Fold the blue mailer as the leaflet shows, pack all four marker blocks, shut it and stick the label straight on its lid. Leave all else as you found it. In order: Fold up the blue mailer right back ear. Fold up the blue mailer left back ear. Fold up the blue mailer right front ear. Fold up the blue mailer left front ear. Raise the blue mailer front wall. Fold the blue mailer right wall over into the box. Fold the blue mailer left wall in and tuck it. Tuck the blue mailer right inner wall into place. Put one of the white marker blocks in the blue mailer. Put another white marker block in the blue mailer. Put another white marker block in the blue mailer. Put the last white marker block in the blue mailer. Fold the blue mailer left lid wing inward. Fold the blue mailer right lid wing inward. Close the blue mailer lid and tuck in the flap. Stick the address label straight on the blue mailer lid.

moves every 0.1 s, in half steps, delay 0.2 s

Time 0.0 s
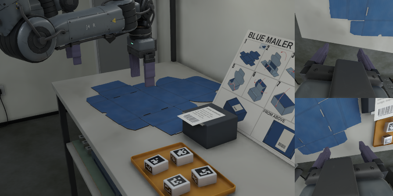C522 R496586502500600500544500410094e441534431 L430587568500600500544500410094e363538508

hold
B503503500
B510510502
B520520503
B530529504
B537536505
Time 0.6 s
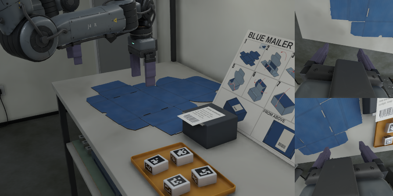C522 R498586508500600500544500410094e443534437 L432587573500600500544500410094e365538514

B541540506
B542541507
B540540506
B537536505
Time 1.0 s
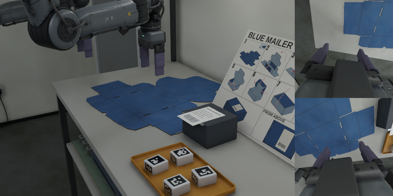C522 R505586534500600500546500411094e452534461 L438587598500600500546500411094e372538537

B531530505
B522522504
B513513502
hold
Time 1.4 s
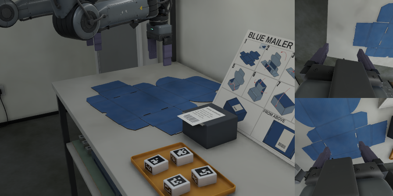C522 R511586555500600500547500412094e458534481 L443587618500600500547500412094e377538555

hold
hold
hold
hold
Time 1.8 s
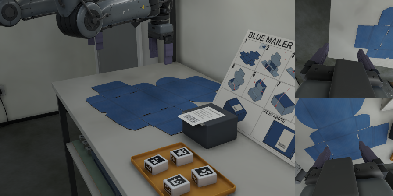C522 R511586555500600500547500412094e459534482 L443587618500600500547500412094e378538556

hold
hold
R501500502
R509500508501498496500
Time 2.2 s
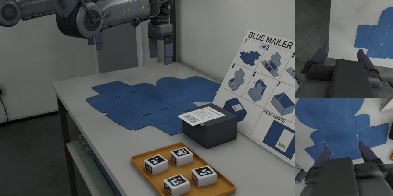C522 R511586555500600500547500412094e459534482 L443587618500600500547500412094e378538556

R522502518504494486500
R537504533508490477500
R545506545510486472500e555488490
R548512550514482471500e571480487
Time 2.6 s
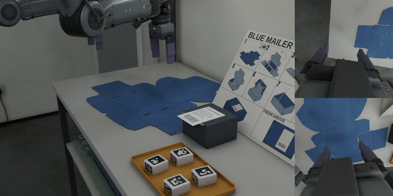C522 R516587560510599503551498414094e463534481 L443587619500600500547500412094e378538556

R548522544515480475500e580474483
R541534527516478483500e586468479
R534546501512478492500e590462473
R530556462506482505500e590454471
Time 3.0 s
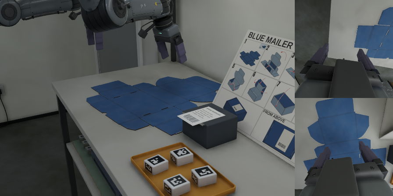C522 R526592569527595516563495422094e481528478 L443587619500600500547500412094e378538556

R533562421496490516500e585448469
R536556387488498524500e576446469
R534544369483508528500e566446470
R533528365481516527500e555450473
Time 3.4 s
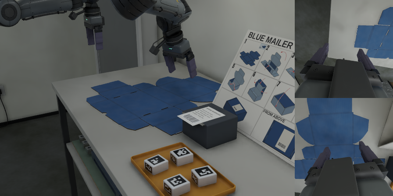C522 R533604554518597516569500428094e499517471 L443587619500600500547500412094e378538556

R528514377480518523500e541458477
R520506404484516517500e531468485
R510502441489510512500e519480492
R503500474
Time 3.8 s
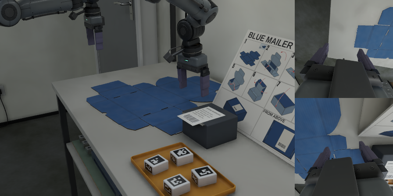C522 R539608528502600502560500420094e509508465 L443587619500600500547500412094e378538556

hold
hold
hold
hold
R500500500500502500500 L506500498
